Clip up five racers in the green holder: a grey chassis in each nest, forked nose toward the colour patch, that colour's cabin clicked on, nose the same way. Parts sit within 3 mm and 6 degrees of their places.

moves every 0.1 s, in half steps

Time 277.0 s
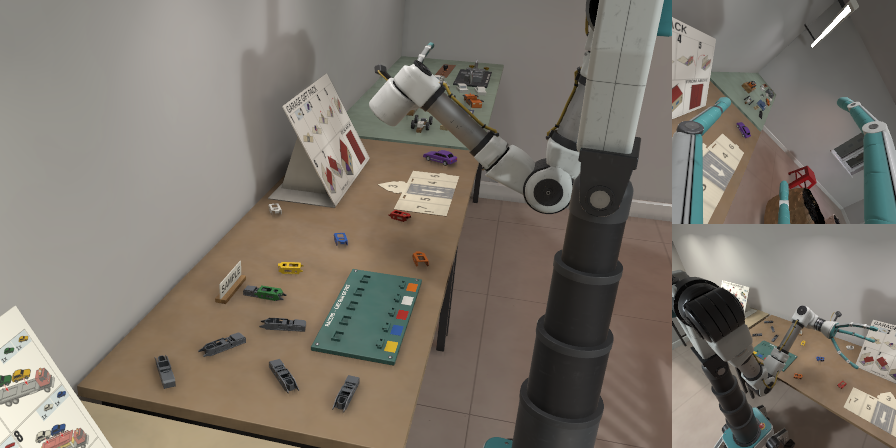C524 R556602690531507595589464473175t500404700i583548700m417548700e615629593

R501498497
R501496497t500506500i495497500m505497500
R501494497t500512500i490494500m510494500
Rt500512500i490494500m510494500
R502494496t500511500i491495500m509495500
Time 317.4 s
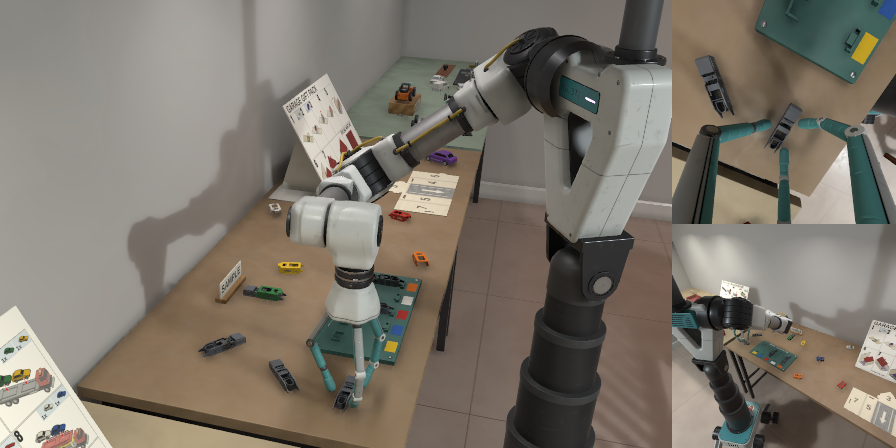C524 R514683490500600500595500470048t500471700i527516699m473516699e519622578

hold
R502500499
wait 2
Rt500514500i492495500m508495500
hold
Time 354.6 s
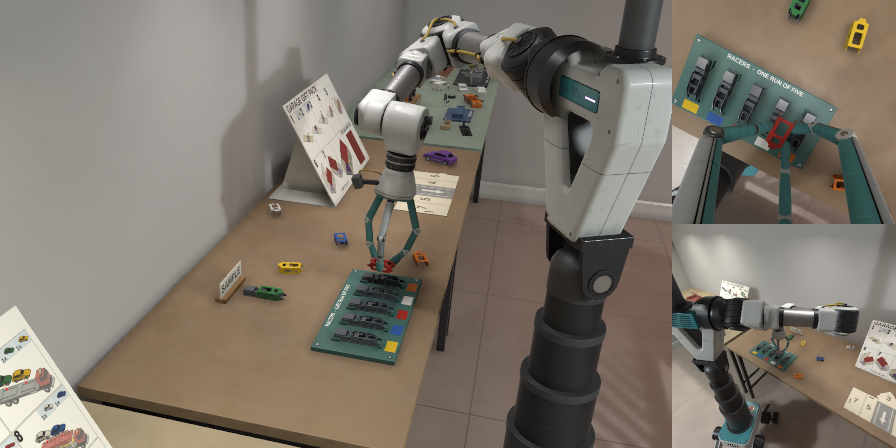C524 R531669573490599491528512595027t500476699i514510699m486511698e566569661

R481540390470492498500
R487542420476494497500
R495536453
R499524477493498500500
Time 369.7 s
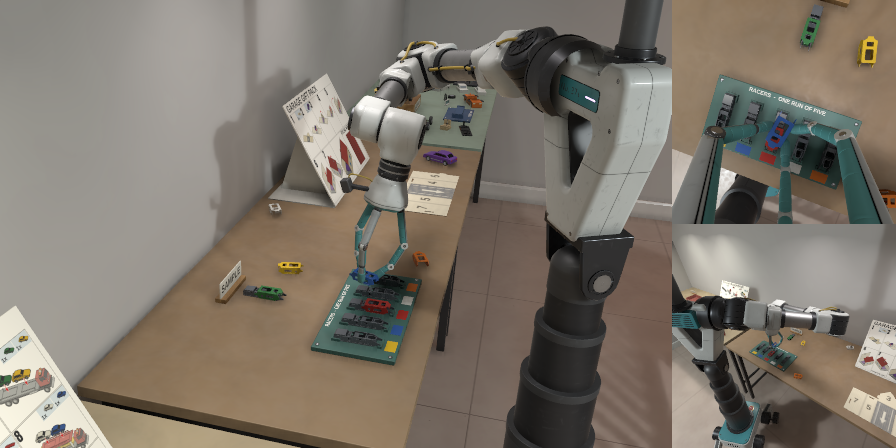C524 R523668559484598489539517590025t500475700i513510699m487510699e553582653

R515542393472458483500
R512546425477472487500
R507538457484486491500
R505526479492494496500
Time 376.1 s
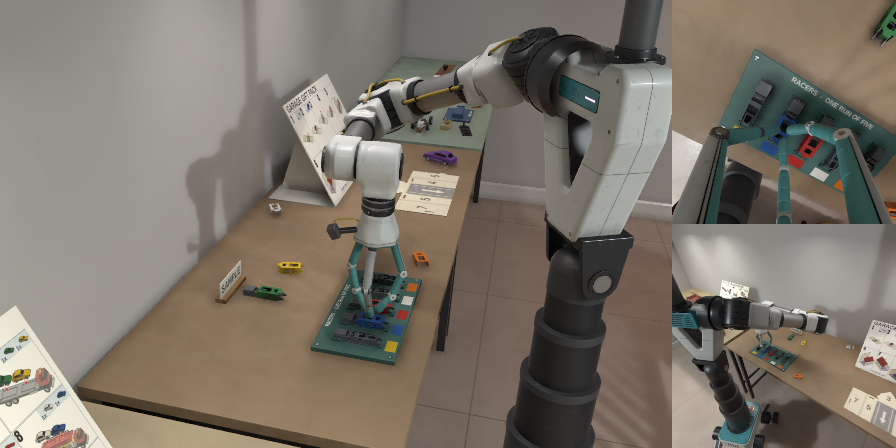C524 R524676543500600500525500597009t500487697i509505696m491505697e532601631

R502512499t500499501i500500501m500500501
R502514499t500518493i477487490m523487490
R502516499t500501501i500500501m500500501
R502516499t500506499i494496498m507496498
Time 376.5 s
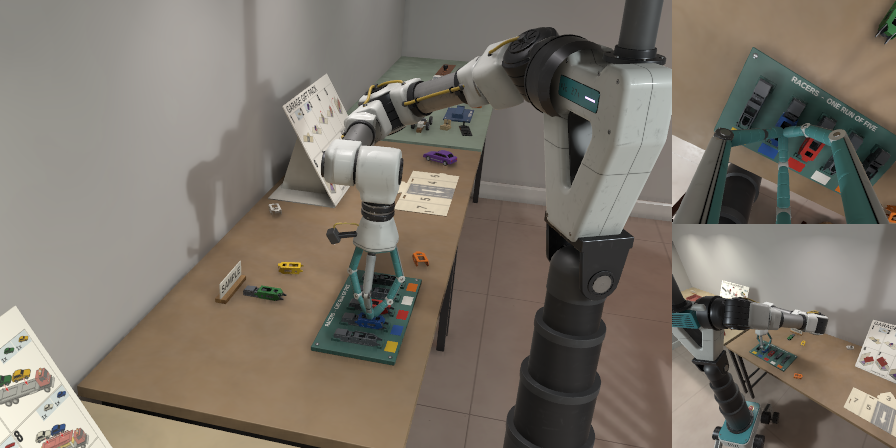C524 R524678543500600500525500597000t500493696i505502696m495502696e532602631

R503518501t500492504i507505504m493505504
R503522501t500491504i507504504m492505504
Rt500489504i509505504m490506504
Rt500488505i510506505m489506505
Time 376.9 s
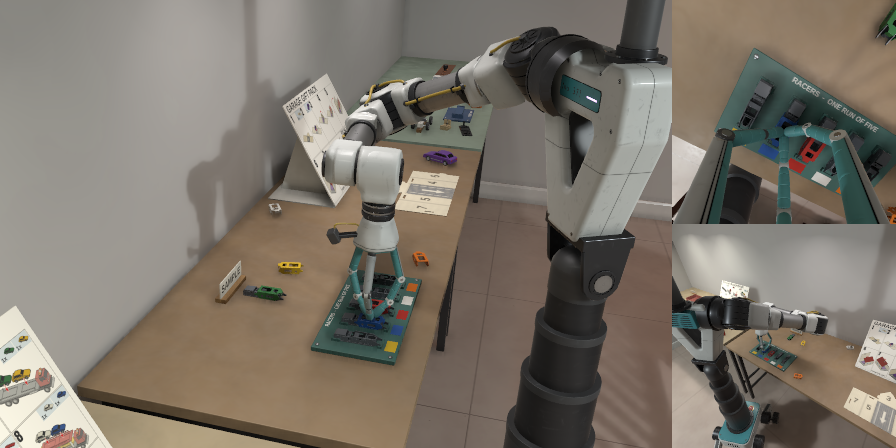C524 R524678543499600500524501597001t500493697i506503697m494503697e532602631

Rt500487505i511506505m488507505
Rt500486505i512507505m488507505
Rt500484505i512507505m487507505
R503520501t500482505i514508505m486508505
R503506501t500475505i520512505m480512505
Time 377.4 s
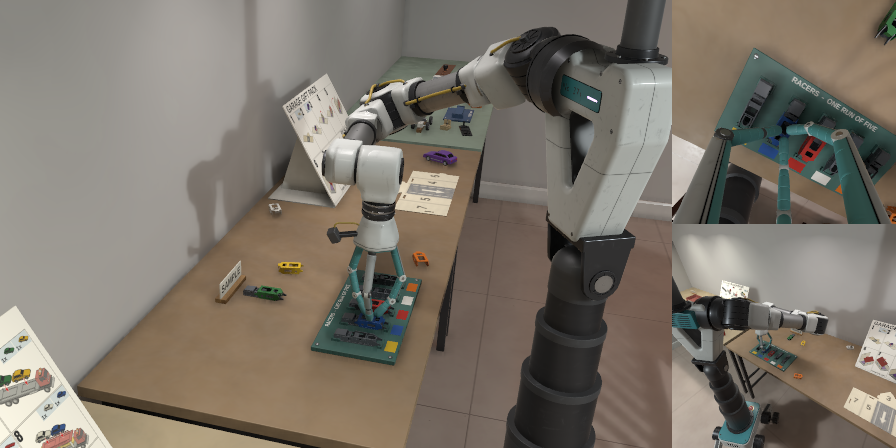C524 R524678543499600500524500597009t500489698i510505698m490506698e532602631

R501490502501504502500t500468504i526515504m474515504
R492462517497522514500t500473500i530518502m470518502
R484436537492544527500t500498497i524514500m475514500
R475430556485574534500t500509497i500499498m499500498e555438579
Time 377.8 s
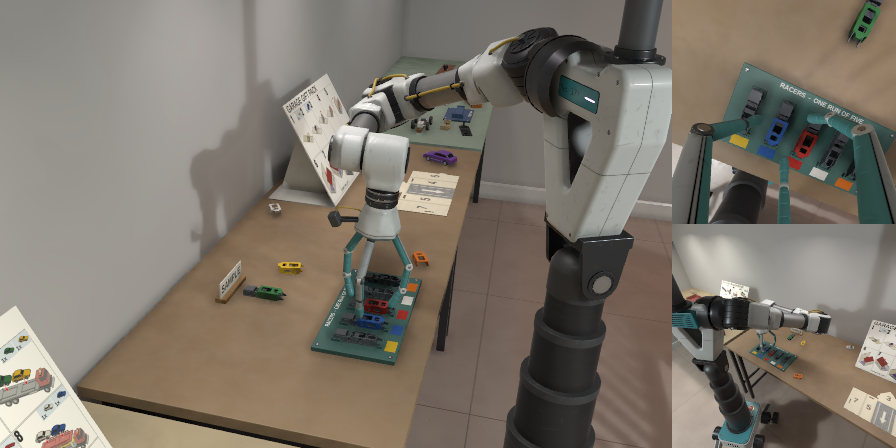C524 R522673545493600499534504594079t500458701i541524701m459524701e534599634

R467444566480596535500t500510499i488493499m512493499e567438582
R459464571476612528500t500505500i487492499m514492499e573442576
R454476572474618522500i493496499
R451486571471622515500
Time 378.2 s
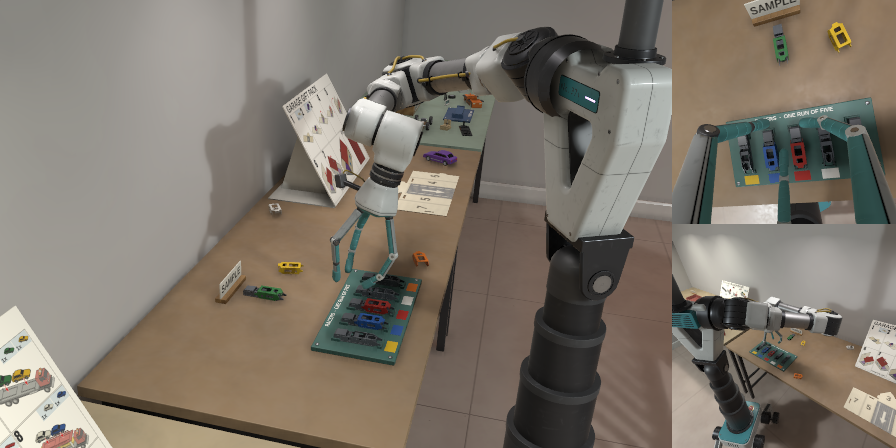C524 R513666558473596497583525549052t500468700i528516699m472516699e545590647

R450490572470622508500
R448494573469622504500
R448496573468622502500
R448498573468622502500
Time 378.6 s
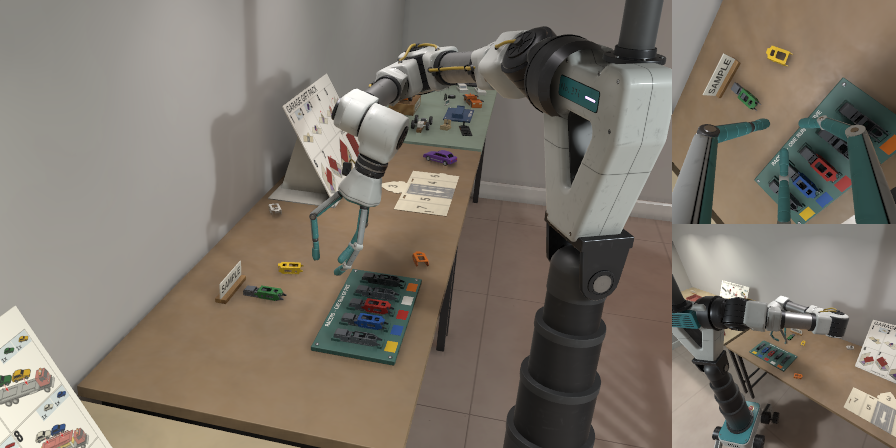C524 R505665569469595500594530488051t500468700i528516699m472516699e553584653

R447498572469622504500
R445500573469622504500
R447502572469622504500
R448506573470618506500
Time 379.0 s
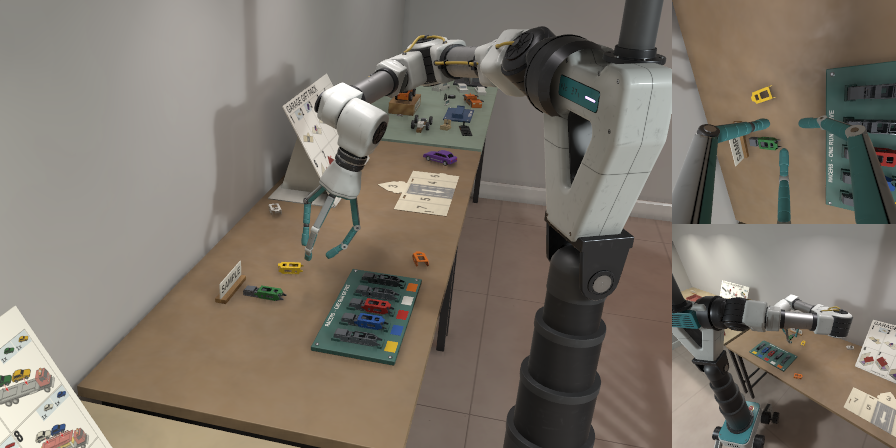C524 R495665584470595505554522419051t500468700i528516699m472516699e558580656

R450508570471610507500
R456514561475592510500
R466518550480572509500
R478518532487546509500
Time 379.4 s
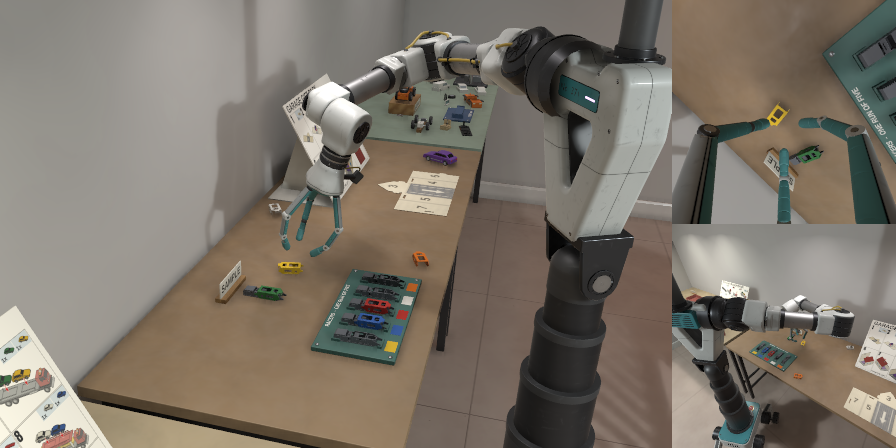C524 R488668593469595508509511401051t500468700i528516699m472516699e560577658

R490514517
R496508505
hold
hold
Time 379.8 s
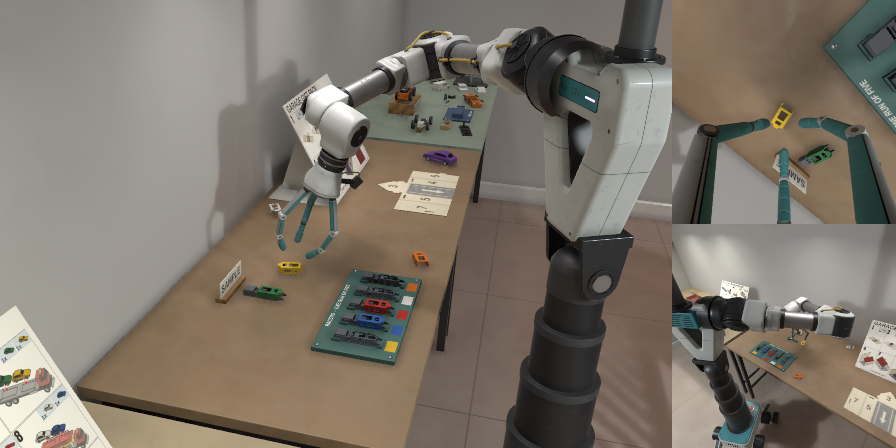C524 R486670596468594508499508400051t500468700i528516699m472516699e561577658

R503498498
hold
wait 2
R500500500499500496500
R496504501498500489500
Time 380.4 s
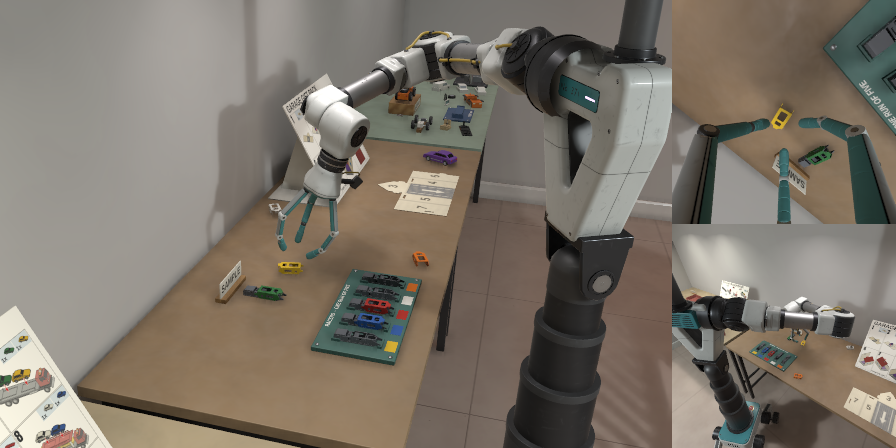C524 R486670596469595508499508400051t500468700i528516699m472516699e561577658

R489512502497500481500e483510492
R485518503493500471500
R482524505491500465500
R480528506490500463500
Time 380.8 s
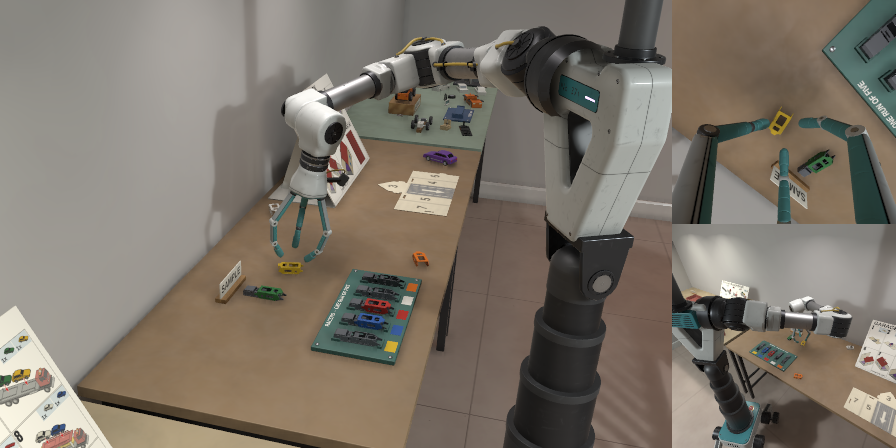C524 R484674597485599504500504400051t500468700i528516699m472516699e557581656

R483532504492500467500
R487536502494500473500
R493536500496500483500
R497532499
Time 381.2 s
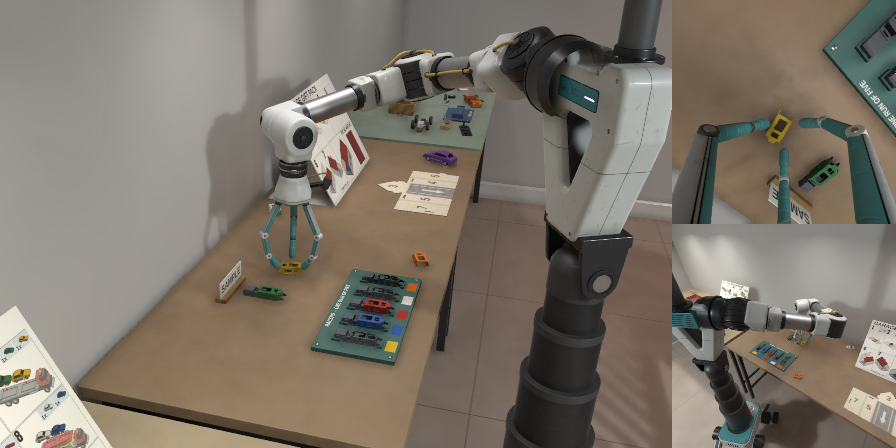C524 R483680597500600500500500400051t500468700i528516699m472516699e551587651

R502524499
R502516499
R502508499
hold
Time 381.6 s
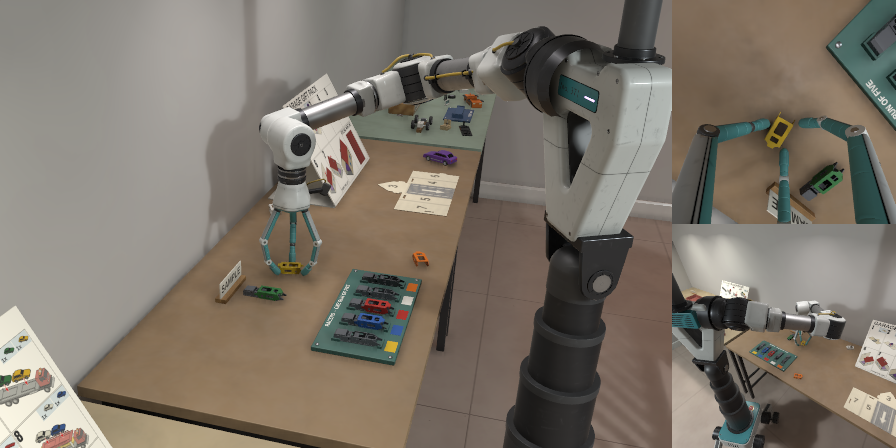C524 R483683597500600500500500400051t500468700i528516699m472516699e550589650

hold
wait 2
R502498499
Rt500509500i487493500m513493500
hold
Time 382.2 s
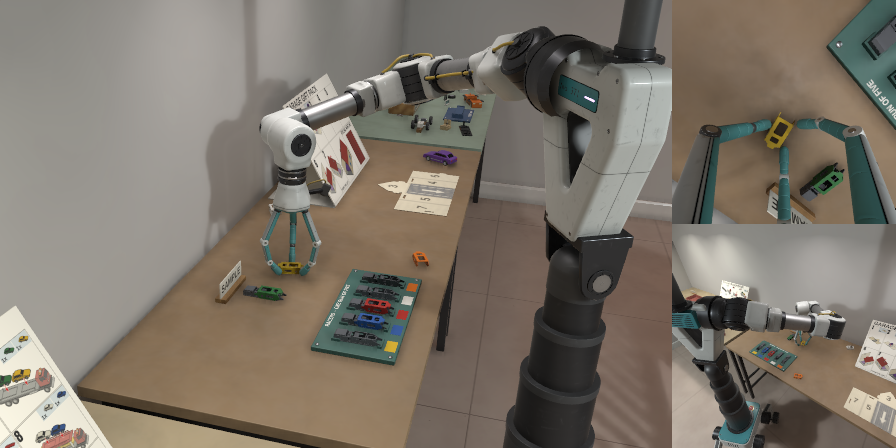C524 R483684597500600500500500400045t500471700i525515699m475515699e551589650

Rt500507500
Rt500505500i494495500m506495500
Rt500508499i493493499m506493499
Rt500511497i492491498m507491498
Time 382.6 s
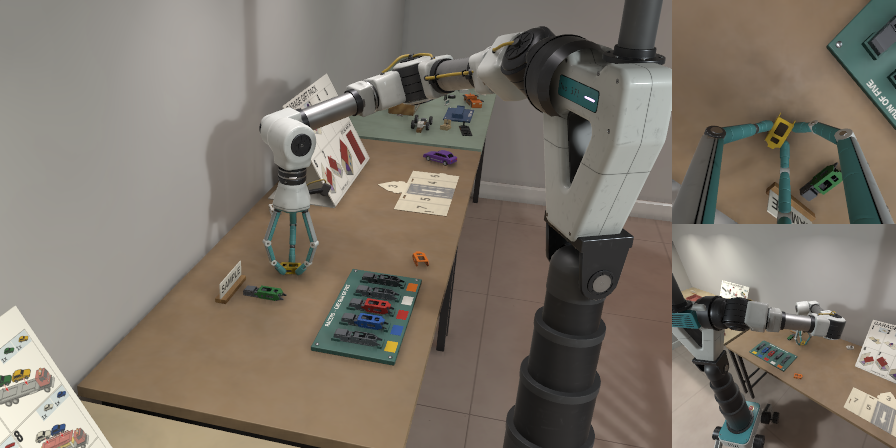C524 R483684597500600500500500400030t500475701i516511700m484511701e551589650

Rt500514496i492490497m508490497
Rt500516495i492489496m508489496
Rt500518494i492488495m508488495
hold
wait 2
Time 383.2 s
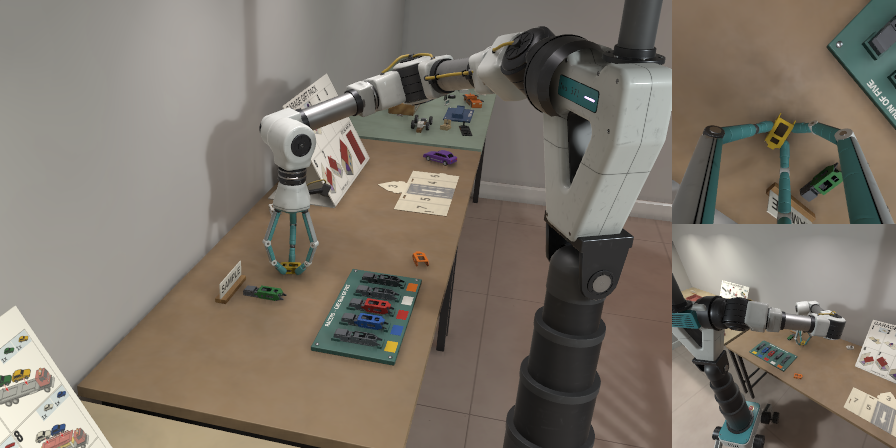C524 R483684597500600500500500400028t500476699i515510700m485510700e551589650

hold
hold
hold
R502494499
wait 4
R502488496
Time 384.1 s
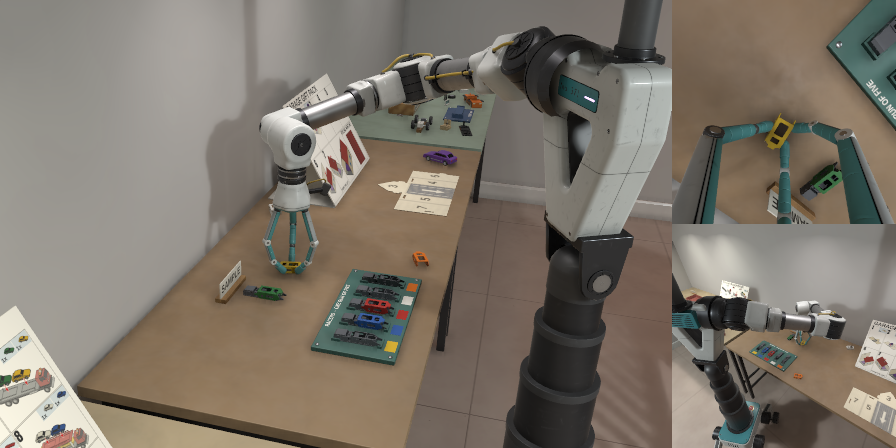C524 R483683597500600500500500400028t500476699i515510700m485510700e551589651

R504474495
R512448485501490509500
R522426471504476517500
R535422452509450528500
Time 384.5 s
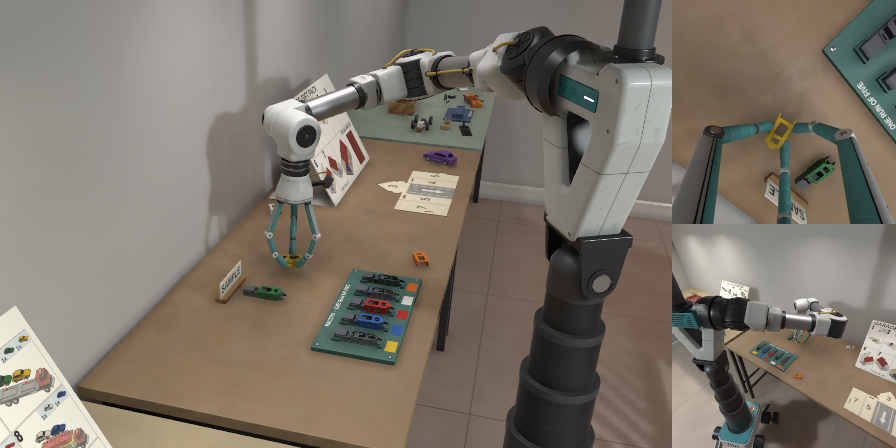C524 R483678596498600501503501400028t500476699i515510700m485510700e552586652

R546432435512428533500
R554450423517410532500
R556464414522398529500
R556476412526392521500
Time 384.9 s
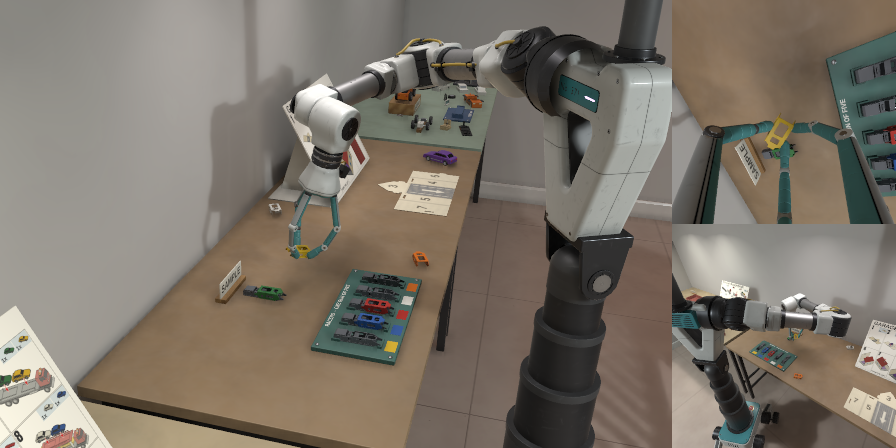C524 R490667584476597503549514414028t500476699i515510700m485510700e555581655

R557482409528388513500
R557488409529386507500
R555492410528384503500
R555496410529382500500
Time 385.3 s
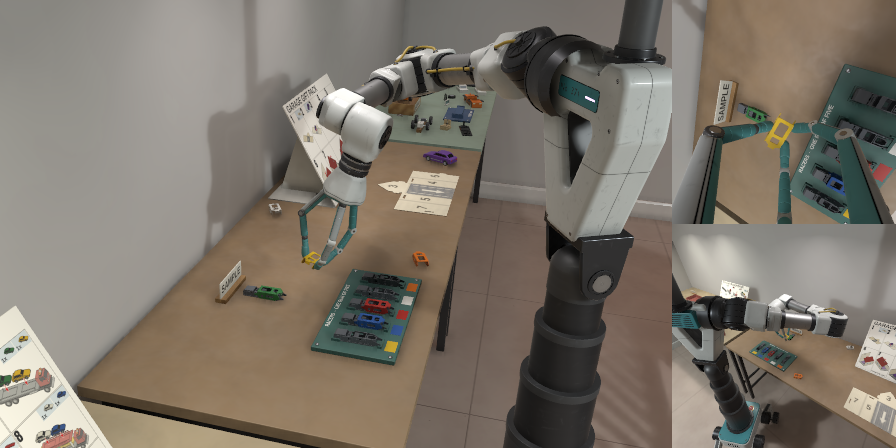C524 R499665569469595500589529465028t500476699i515510700m485510700e551586652

R554498408529382500500e457526469
R554498408527380501500
R554502408523380499500
R554506408519380497500
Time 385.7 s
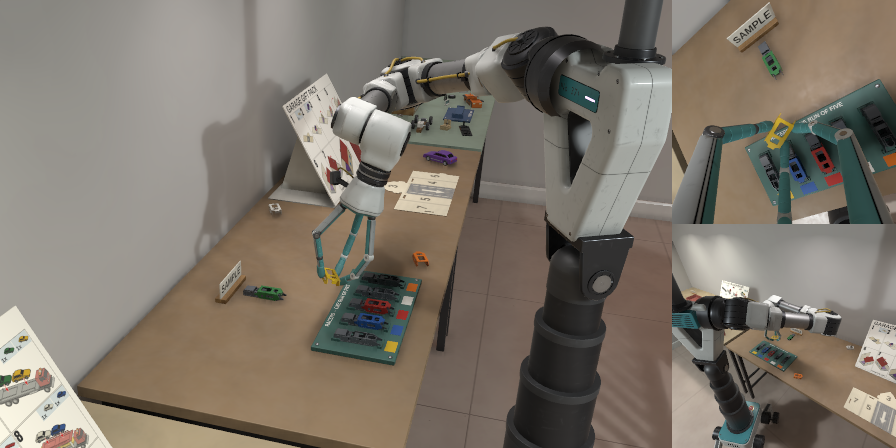C524 R508665554471596494589529535028t500476699i515510700m485510700e542591645

R551510410516380492500
R549516412509384489500
R545526417503392486500
R538536431498412487500
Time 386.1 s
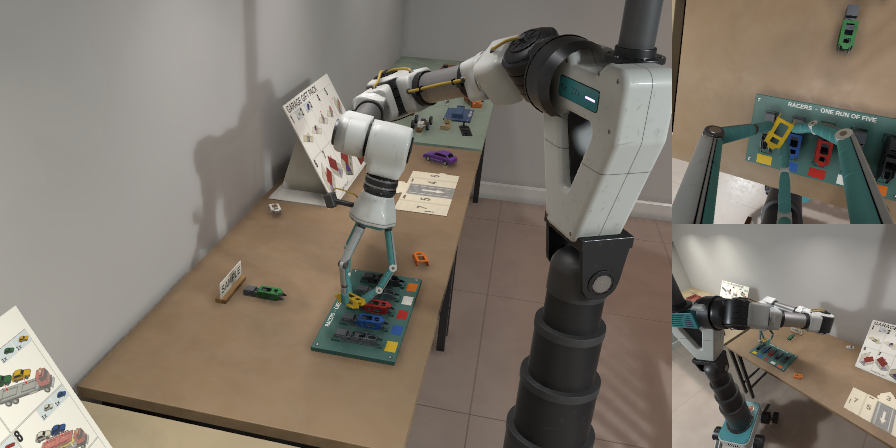C524 R515667540482597487555521581028t500476699i515510700m485510700e535596637

R528544448495438489500e488516482
R519538468496464493500
R510526483
hold
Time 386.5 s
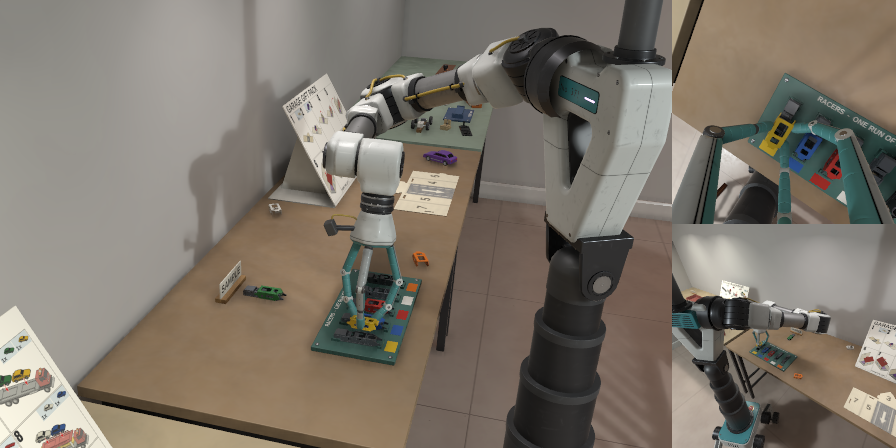C524 R520674531494598480525521595028t500476699i515510700m485510700e533599633

hold
hold
R502500499
hold
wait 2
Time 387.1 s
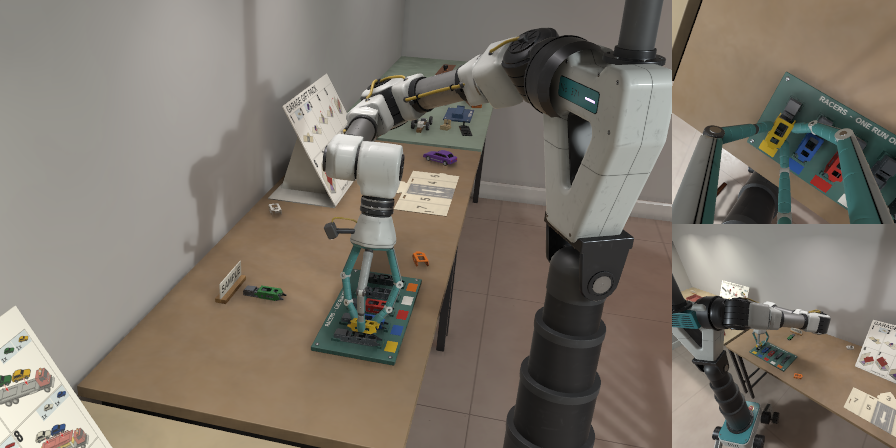C524 R521676531494598480524521595028t500476699i515510700m485510700e533600634

R502502499502500499500
R502506499
R503510498
R503510498
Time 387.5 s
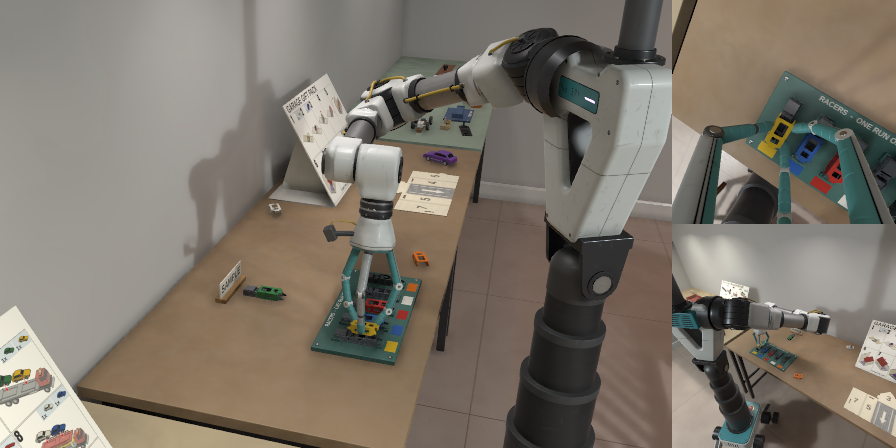C524 R521677531495598480524520595028t500476699i515510700m485510700e533600633

R502506496
R500502493504500499500
R499500488514500496500
R500498486524500493500
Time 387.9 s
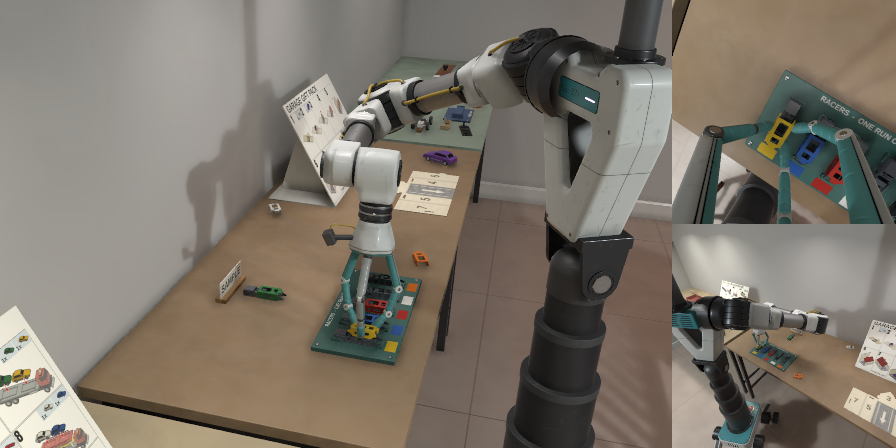C524 R521678531496599484524516596028t500476699i515510700m485510700e532601631

R498498487532500493500
R501500487532500493500
R502504492523500494500
R502508496
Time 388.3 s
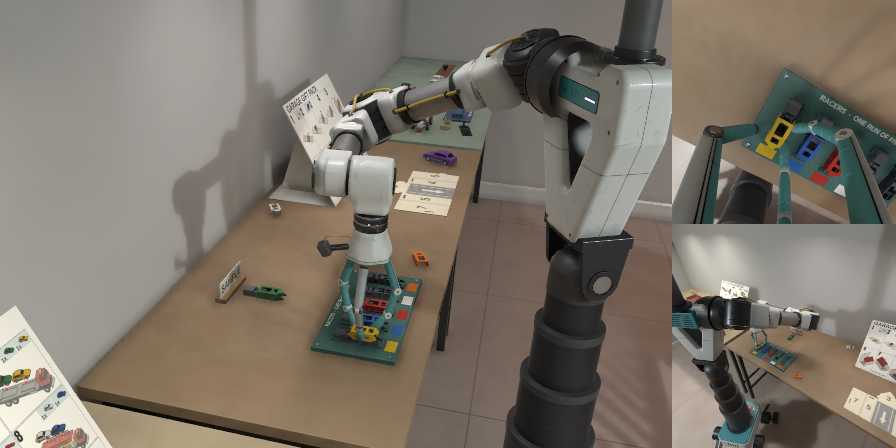C524 R521679530500600500525500597028t500476699i515510700m485510700e523604619

R502510499
R503508501
R502506499
hold
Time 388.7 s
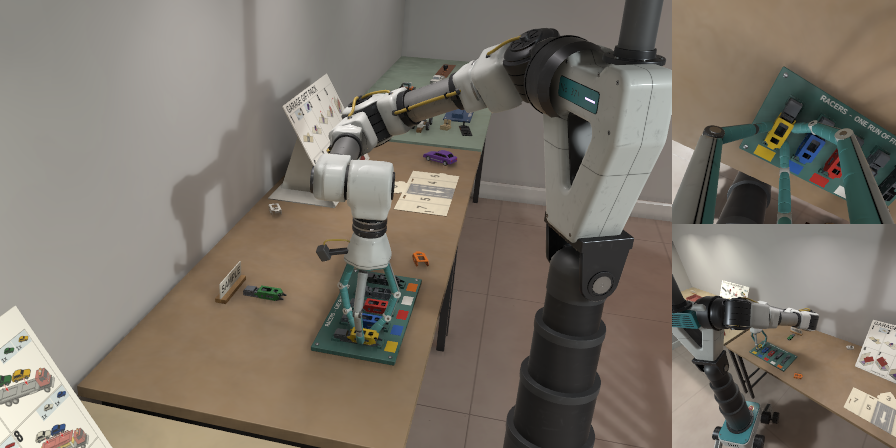C524 R521680530500600501525499597028t500476699i515510700m485510700e523605618

hold
R502500499
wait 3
Rt500494500i507504500m493504500
Rt500490500i512507500m488507500
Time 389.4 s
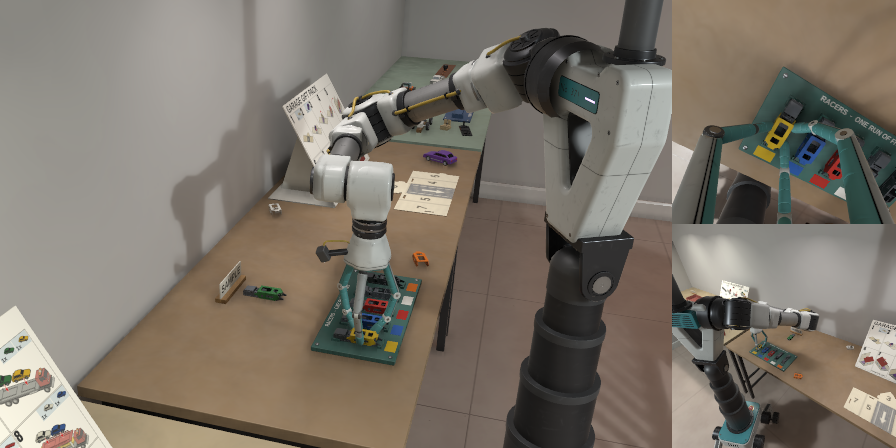C524 R520681530500600501525499597028t500475699i515510700m485510700e523605618

Rt500487500i515509500m485509500
Rt500494500i508504500m492504500
Rt500503500i499498500m502498500
Rt500507500i495496500m506496500
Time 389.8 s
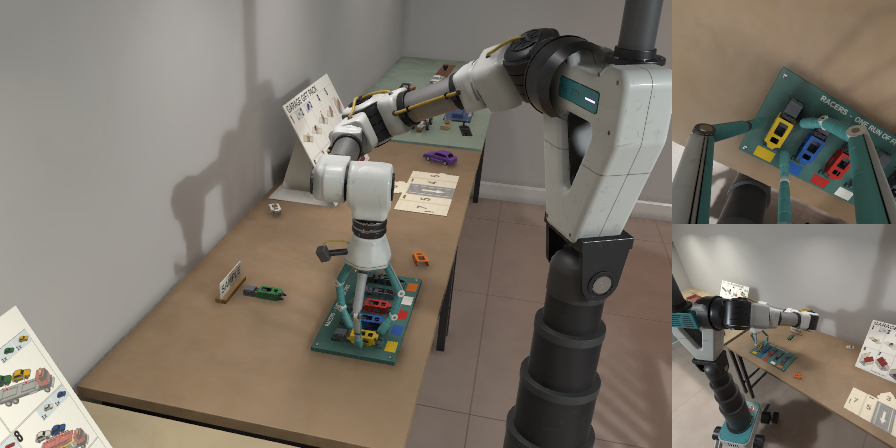C524 R520681530500600501525499597054t500465699i528517699m472517700e523605618

Ri495497500
Rt500503500i497498500m502498500
hold
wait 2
R503486498
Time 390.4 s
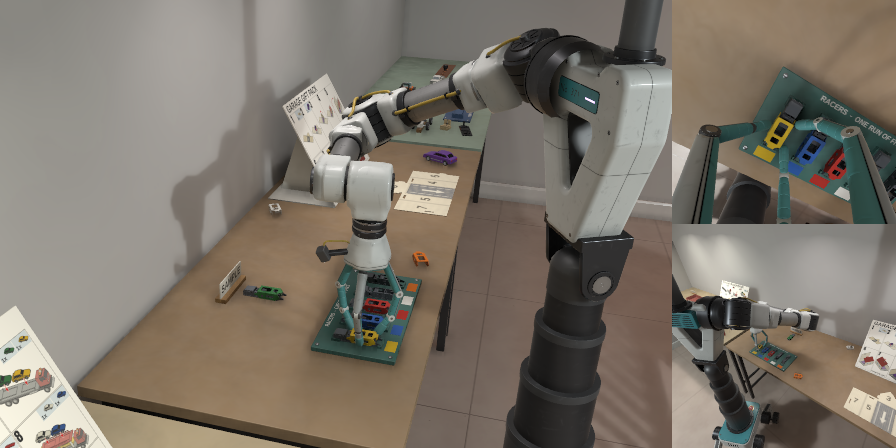C524 R520681530500600501525499597042t500471699i523513699m477513699e523605618

R503476498
R503470498
R502470496
hold
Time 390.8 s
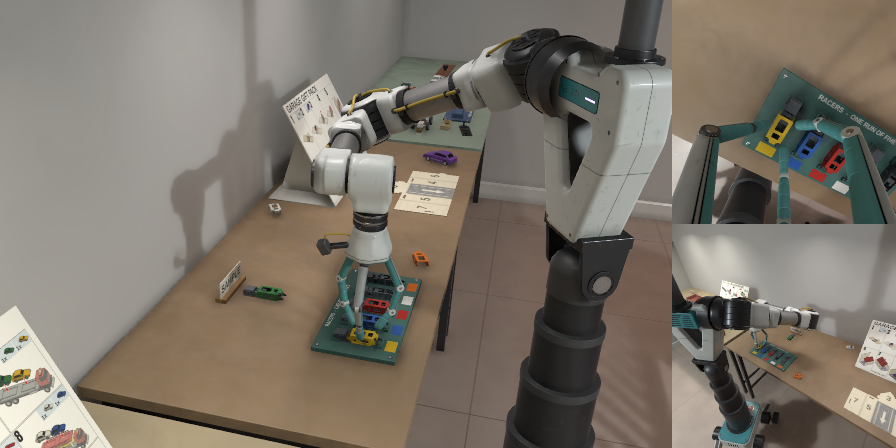C524 R521677530500600501525499597042t500471699i523513699m477513699e522604618

R502488496
R503494498
hold
hold
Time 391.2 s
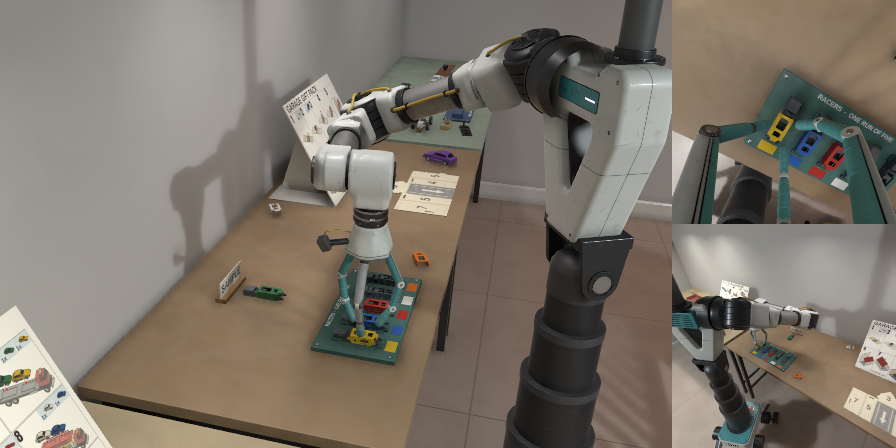C524 R521675530500600501525499597042t500471699i523513699m477513699e522604617

hold
R502500496498500501500t500505500i495497500m505497500
R503500493t500511500i490494500m510494500
R504502492t500512500i490494500m510494500
R503502493t500505500i496497500m504498500
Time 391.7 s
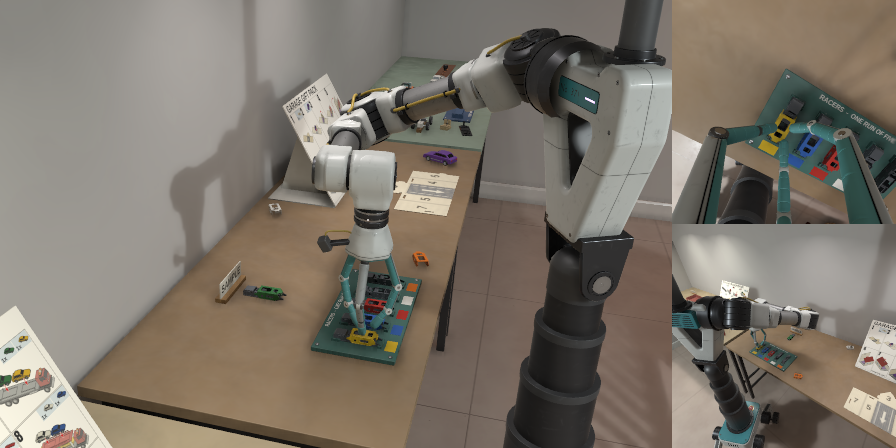C524 R521676529500600500525500597019t500483699i513508699m487508699e522604617

R502504496t500505500i498499500m502499500
R502506499t500507498i490495497m510494497
R502510499t500501500i499500500m501499500
R502512499t500506498i493496497m508496497
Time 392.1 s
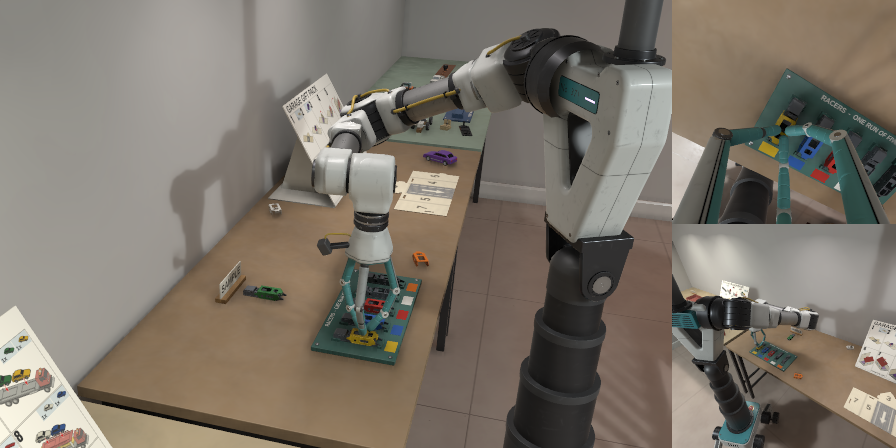C524 R521677529500600500525500597009t500487699i508505698m491505698e522604617

R503516498t500498501i505502501m496503501
R503516498i504502501
R503518501i505503502m494503502
R503524501t500495503i505503503m494503503
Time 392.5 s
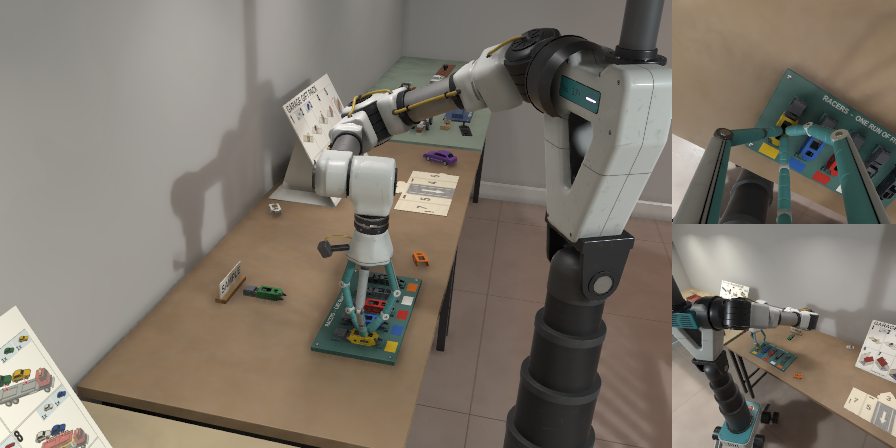C524 R521678529500600500525500597006t500490698i508505697m492505697e523605617

Rt500494503i506503503m493503503
Rt500493503
Rt500491504i507503504m492503504
Ri508504504m491503504
Rt500490504i509504504m490503504
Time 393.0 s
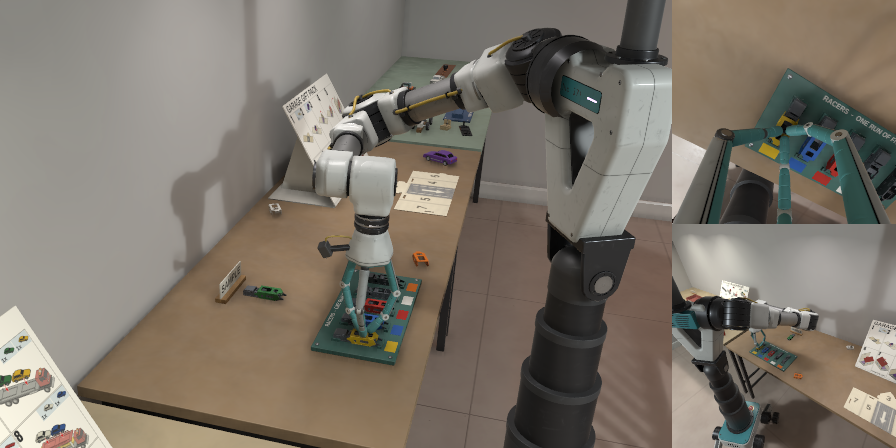C524 R521678528500600499524501597007t500491698i508505698m492506698e523605617

Rt500489504m489504504
R503514501t500482504i515507504m484507504
R503500501t500474504i522511504m477511504
R497480517499508506500t500466502i529516503m471515503
R490454546497524514500t500484499i528516502m472515502
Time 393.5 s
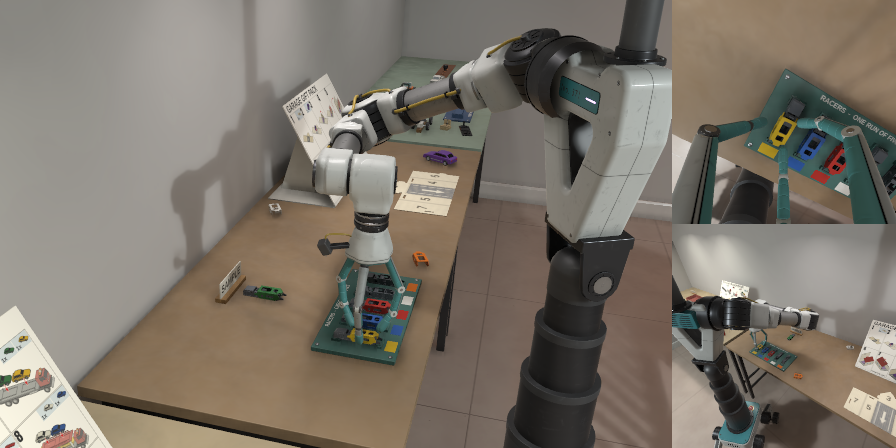C524 R520677530498600500527501596063t500460701i532518701m467517701e523605618

R482440577493548522500t500502498i512507499m486508499
R476442600489570527500t500509499i494497499m506498499
R469458612486586526500t500507499i488494499m512494499
R466472617485594524500m511495499
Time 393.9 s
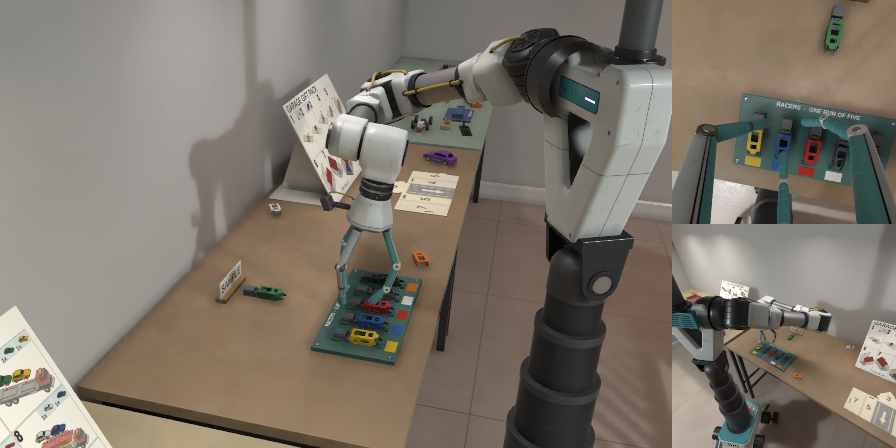C524 R514668546483599497562513578056t500468699i530517700m469517700e532597634

R464480618483598521500
R462484619482600519500i498499500
R462486619481602515500
R462490619480602513500
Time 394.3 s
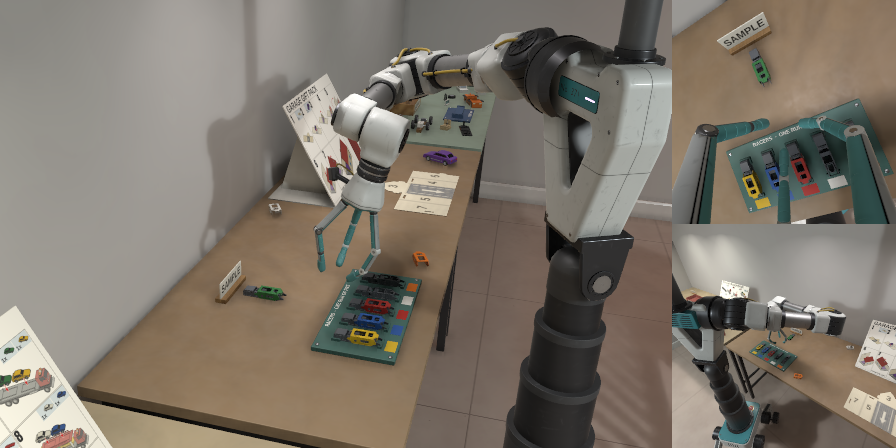C524 R508666564473596499590526536052t500468699i528516700m472516699e548586650

R459492619478602510500
R459494619480602509500
R459494619478604507500
R459496619478604507500
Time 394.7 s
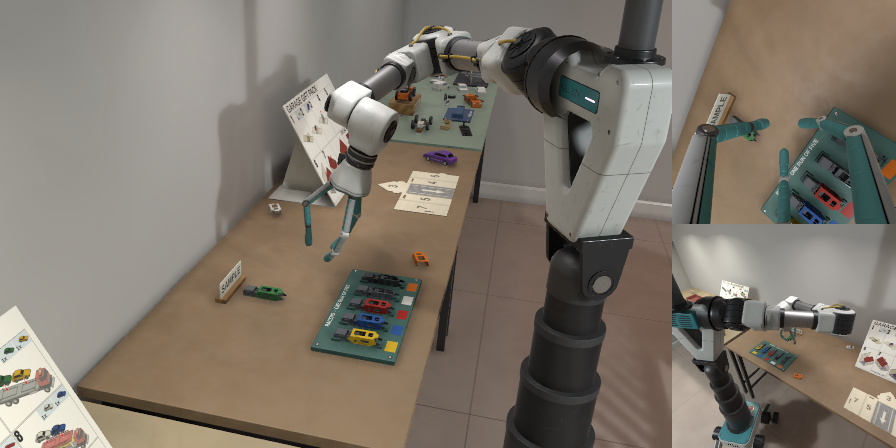C524 R500665588469595506590531469051t500468699i527516700m472516699e561574658

R459496619477604508500
R459496619477602508500
R459496619476602511500
R458498617476602511500
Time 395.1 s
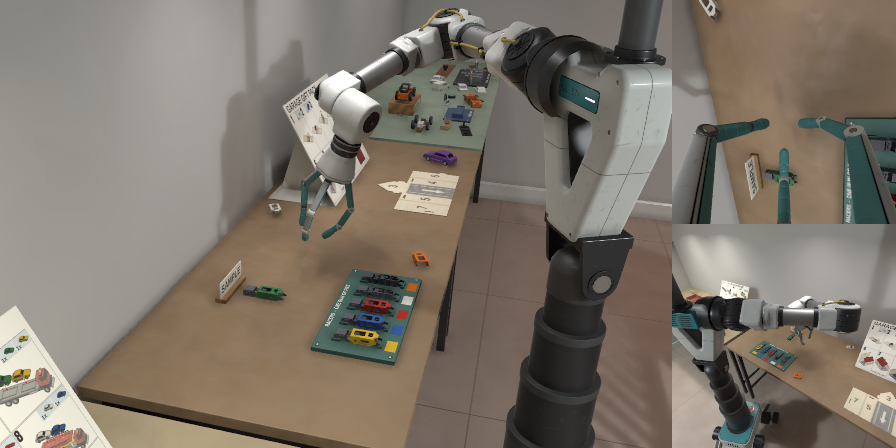C524 R492665608470595511554527420051t500468699i527516700m472516699e569565662

R458498617476602514500
R457498618476602514500
R458498620476600514500
R459498619476600514500
